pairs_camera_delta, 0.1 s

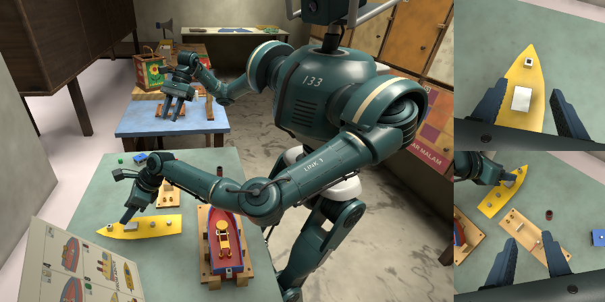R -201 -120 873, -32 95 0, -86 -29 42, 33. L -299 183 750, -59 72 37, -13 -54 83, 56. Base. Camera 1441, 2 -84 -54

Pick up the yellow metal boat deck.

R: position x=+0 y=+0 z=+0 | L: position x=+2 y=+6 z=+3 rotation rx=+0.3 ry=-0.1 rz=-0.2 | base forward=+0 left=+0 turn_left=+0.0
